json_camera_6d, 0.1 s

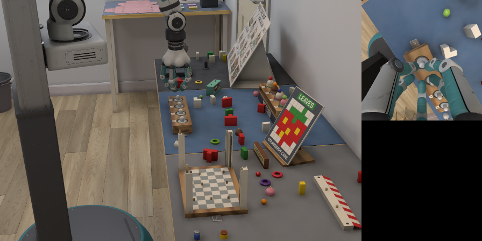R -14 -130 1867, 3 90 43, 27 40 -88, 30, tips 0 -23 147, 22 -7 147, 14 19 147, -13 19 147, -22 -7 147. Base. Camera 756, -3 -91 -42
{"arm": {"position": [-0.014, -0.130, 1.867], "rotation": [0.964, -0.136, 0.230, 0.266, 0.404, -0.875], "gripper": 0.030, "thumb": [0.000, -0.023, 0.147], "index": [0.022, -0.007, 0.147], "middle": [0.014, 0.019, 0.147], "ring": [-0.013, 0.019, 0.147], "little": [-0.022, -0.007, 0.147]}, "base": [0.000, 0.000, 0.000]}

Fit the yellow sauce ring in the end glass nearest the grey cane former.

{"arm": {"position": [-0.014, -0.147, 1.860], "rotation": [0.964, -0.135, 0.231, 0.266, 0.404, -0.875], "gripper": 0.030, "thumb": [0.000, -0.022, 0.147], "index": [0.022, -0.007, 0.147], "middle": [0.014, 0.019, 0.147], "ring": [-0.013, 0.019, 0.147], "little": [-0.021, -0.007, 0.147]}, "base": [0.000, 0.000, 0.000]}
